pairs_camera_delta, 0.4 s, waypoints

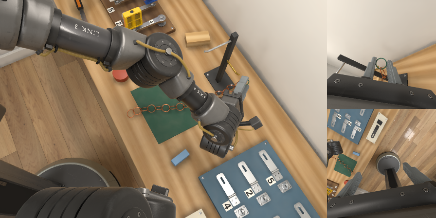R -25 206 474, 0 38 92, -29 88 -37, 110. L 242 -74 871, 48 -77 42, 27 59 76, 28. Camera 1740, 0 -38 -92

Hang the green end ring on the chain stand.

R: position x=+0 y=-1 z=+0 | L: position x=-1 y=-5 z=+1 rotation rx=+2.2 ry=+2.4 rz=-4.1 grip=-27
